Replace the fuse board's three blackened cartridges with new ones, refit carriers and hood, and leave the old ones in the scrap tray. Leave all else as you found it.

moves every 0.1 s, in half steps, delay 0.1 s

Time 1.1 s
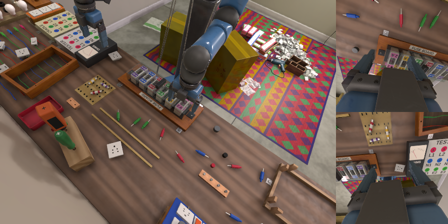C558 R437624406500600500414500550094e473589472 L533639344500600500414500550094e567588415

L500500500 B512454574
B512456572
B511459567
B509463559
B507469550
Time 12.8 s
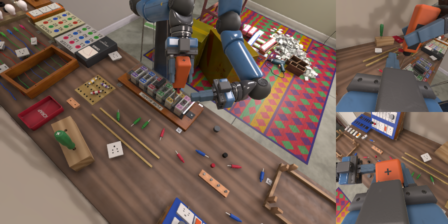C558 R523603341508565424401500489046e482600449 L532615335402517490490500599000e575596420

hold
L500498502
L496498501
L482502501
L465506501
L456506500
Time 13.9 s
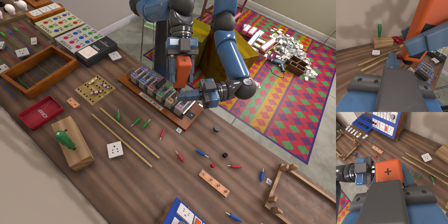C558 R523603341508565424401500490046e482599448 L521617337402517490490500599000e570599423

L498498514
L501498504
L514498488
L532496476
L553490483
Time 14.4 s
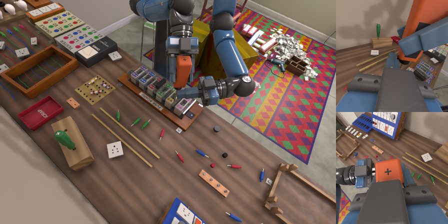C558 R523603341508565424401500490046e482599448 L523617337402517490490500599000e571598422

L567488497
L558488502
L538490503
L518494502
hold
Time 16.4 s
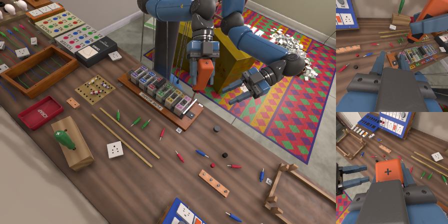C558 R544608341507564424401499490046e493594446 L568619340421553470459491591040e583601431

R508572503 L537518509516478474500
R495560503 L537518509514478474500
R496538501 L539516509514478472500
R498518502 L543516510514478472500
L543518510516478474500
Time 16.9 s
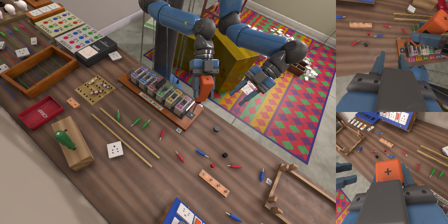C558 R546623341508564424401500490046e492596448 L579624342445575464439492579040e581603434

L543518512516478474500
L541514512514480474500
L535512511511482477500
L527508508510486483500
L515506506505492491500
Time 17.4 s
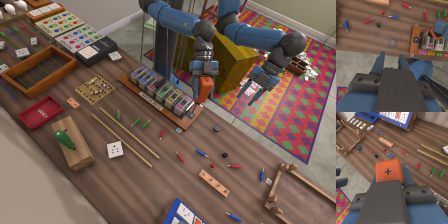C558 R546624341508564424401500489046e492596448 L590628345470589466424499565040e580604434

L504502503
hold
hold
R500504500
R500512500
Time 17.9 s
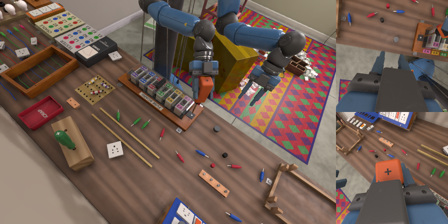C558 R547624341508564424401500489046e492596448 L591629345473590467423500563040e580604435

R500514500498502500500
R502512502
R502512502
R500512500
R498514498
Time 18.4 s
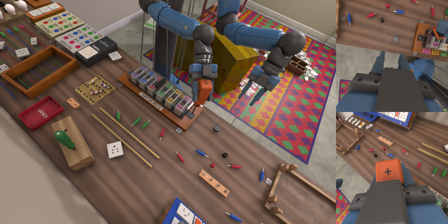C558 R547627341507564423400499490046e493595448 L591629346473590467423500563040e580604435

R498520498500500498500
R499522496
hold
hold
hold
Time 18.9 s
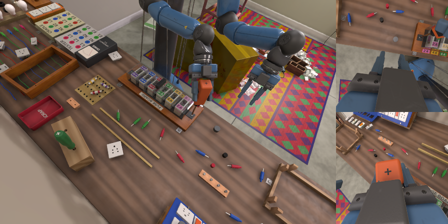C558 R547627341507564424400500490046e493595448 L591628346473590467423500563040e580604435

hold
hold
hold
hold
R498524498
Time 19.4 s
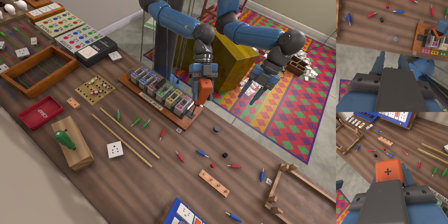C558 R547626341507564423400500490046e493595448 L591628346473590467423500563040e580604435

R498522498
R501522496
R501520496
R498520498
R498518498
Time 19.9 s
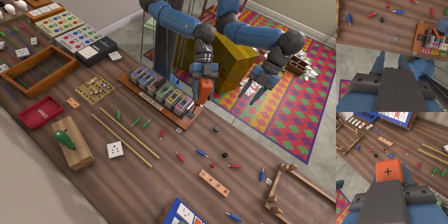C558 R547626341507564424400499490046e493595448 L591628346473590467423500563040e580604435

hold
R500516498
hold
hold
R498518498
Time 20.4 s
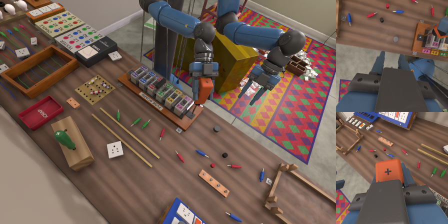C558 R547625341507564423400499490046e493595448 L591628346473590467423500563040e580604435

hold
hold
hold
hold
hold
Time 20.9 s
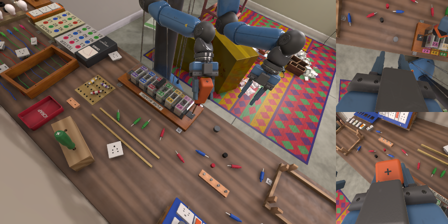C558 R547625341507564423400500490046e493595448 L591628346473590467423500563040e580604435

hold
hold
R500508500
R500492502
R500462502
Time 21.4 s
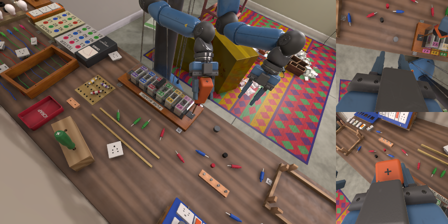C558 R547624341507564423400500490046e492596448 L591629345473590467423500563040e580604435

R498428502 L500498500
R491406509500502500500
R477404521500506500500
R448436541500514500500
R421474558500522500500
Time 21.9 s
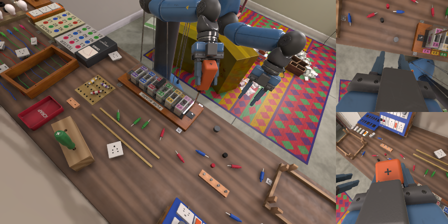C558 R541604346504564423400500495046e492596449 L591629345473590467423500563040e580604434

R410496568500526502500
R407498570500528502500
R407500572500528500500
R407500572500528500500
R407500572500528502500
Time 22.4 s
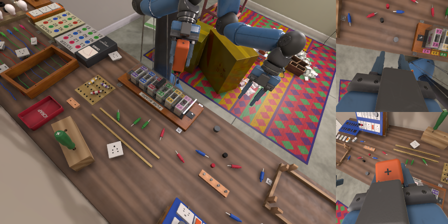C558 R517603365485564425402500519046e481606463 L591629345473590467423500563040e580604434

R407500572500528502500
R405502572500528500500
R405502572500526500500
R407500572500526500500
R407498572500528500500
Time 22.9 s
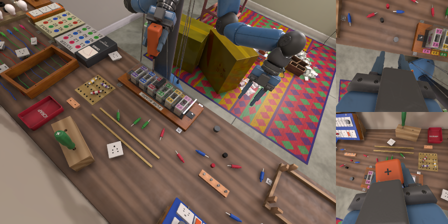C558 R492604384468564430409501542046e469611477 L591629345473590467423500563040e580604434

R407500574500528502500
R409504572500528502500
R416522565500526500500
R430544555502522500500
R459566535
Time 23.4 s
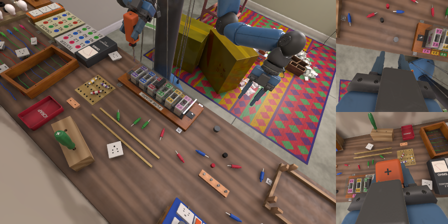C558 R469608402453564440422500562046e457613492 L591629345473590467423500563040e580604434

R486578514500504502500
R497566504
R502544500
R502522500
hold
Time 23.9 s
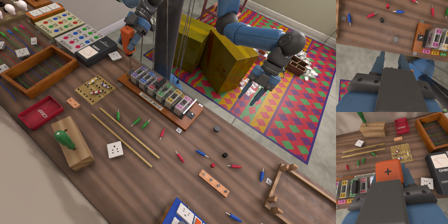C558 R467623403451563440423500563046e452612500 L591629345473590467423500563040e580604435

hold
hold
hold
hold
R502504500
R500512500
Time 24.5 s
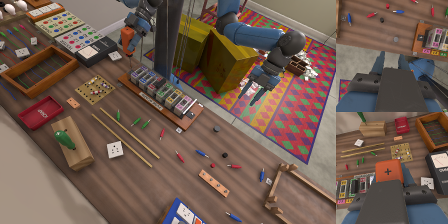C558 R467624403451564440423500563046e452612500 L591629345473590467423500563040e580604435

R500514502
R500512502500500498500
R500512500
R500512500
R498514500
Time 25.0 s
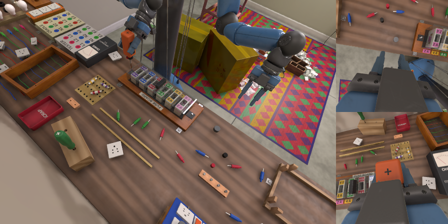C558 R467627403452564440423500563046e451612501 L591629345473590467423500563040e580604435

R498520498
R496522497
hold
hold
R497524495
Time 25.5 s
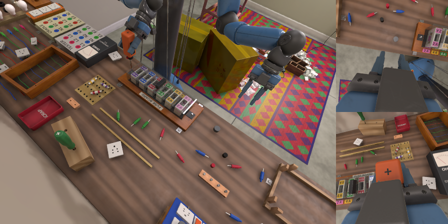C558 R468627404451563440423501564046e451612501 L592628346473590467423500563040e580604435

hold
R496524497
R497522495
R497522495
R497522495
